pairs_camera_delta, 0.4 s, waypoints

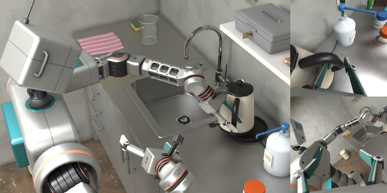R -2 146 1476, -34 -31 89, 89 18 41, 144. L 378 113 1905, 70 67 26, -55 73 -41, 42. Camera 1354, -5 -82 -58

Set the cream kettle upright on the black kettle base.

R: position x=-1 y=+0 z=-1 rotation rx=+0.1 ry=+0.0 rz=-0.1 grip=+1 | L: position x=+32 y=-14 z=+7 rotation rx=+3.2 ry=+8.9 rz=+4.9 grip=-10
